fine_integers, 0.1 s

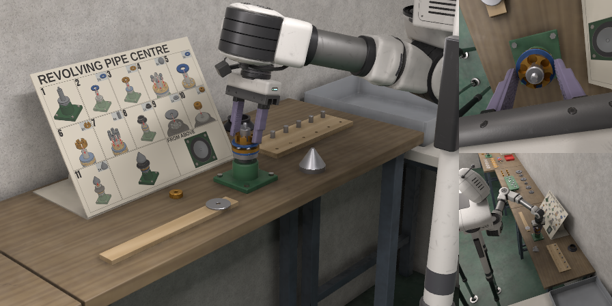R 623 83 968, 1 24 -97, 100 0 1, 52. Base. Camera -402 1193 1524, 65 -67 -37, -72 -69 -2
62324,8253,96785,-20970,-20927,-2628,5230,0,0,0

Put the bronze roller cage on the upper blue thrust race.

62330,8255,96790,-20976,-20940,-2632,5517,-7,8,0
